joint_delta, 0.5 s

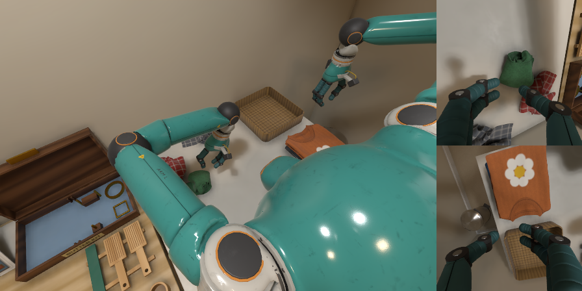R joints 79 108 -62 129 107 -84 -38, 319 -368 1020, -1 -1 -100, 17 98 -1, 33, tips 0 -26 145, 12 24 147, -12 25 146. L joints 95 37 -86 105 -97 99 171, 400 102 891, 4 37 -93, 12 92 37, 31, tips 0 25 146, 12 -24 147, -12 -24 147. Torso joints 473. Base. Camera 1 254 1545, 55 -27 -79, -53 -85 -8

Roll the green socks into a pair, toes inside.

R498499498499499502498501t500500500i500500500m500501500 L454430541451452599507500t500500500i500500500m500500500 B500500500
